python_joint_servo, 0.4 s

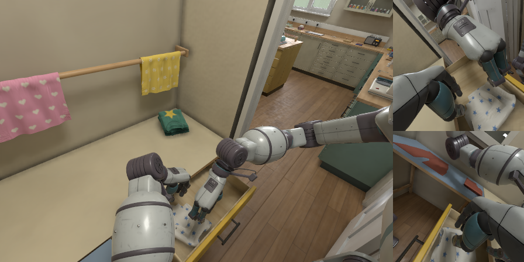R joints 41 36 -67 120 56 -62 -19, 390 58 855, -1 1 -100, 4 100 1, 20, tips 21 38 153, 29 79 154, 6 78 154. L joints 30 32 -35 106 69 -81 -52, 518 78 856, 0 0 -100, 5 100 0, 22, tips 21 -37 153, 30 -79 154, 6 -80 155. Torso joints 563. Base. Camera 225 414 1526, 46 -64 -61, -75 -65 12
right.servo_j([0.716, 0.637, -1.162, 2.101, 0.985, -1.079, -0.329])
right.gripper.move(0.020)
right.move_thumb(0.021, 0.038, 0.153)
right.move_index(0.029, 0.079, 0.154)
right.move_middle(0.006, 0.078, 0.154)
left.servo_j([0.522, 0.559, -0.605, 1.850, 1.198, -1.414, -0.915])
left.gripper.move(0.022)
left.move_thumb(0.021, -0.037, 0.153)
left.move_index(0.030, -0.079, 0.154)
left.move_middle(0.006, -0.080, 0.155)
torso.move(0.563)
base.move(0.000, 0.000, 0.000)

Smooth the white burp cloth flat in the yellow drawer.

right.servo_j([0.692, 0.740, -1.142, 2.125, 1.044, -1.030, -0.399])
right.gripper.move(0.008)
right.move_thumb(0.021, 0.043, 0.153)
right.move_index(0.030, 0.072, 0.154)
right.move_middle(0.006, 0.071, 0.154)
left.move_thumb(0.021, -0.036, 0.153)
